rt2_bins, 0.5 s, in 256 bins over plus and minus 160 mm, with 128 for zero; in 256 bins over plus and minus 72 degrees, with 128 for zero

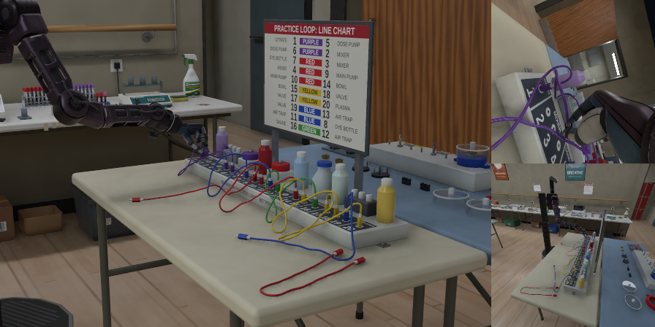R 449 -543 88, 14 -56 -82, 94 -20 29, 2, tips 12 29 105, 13 49 106, 6 38 53, -8 35 47, -18 35 43. Base. Camera -1297 -1733 526, 84 50 -22, 51 -86 0

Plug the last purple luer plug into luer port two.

0 131 128 139 170 104 85 254 128 128 128 128 128 129 128 128 128 128 129 127 128 129 128 128 128 128
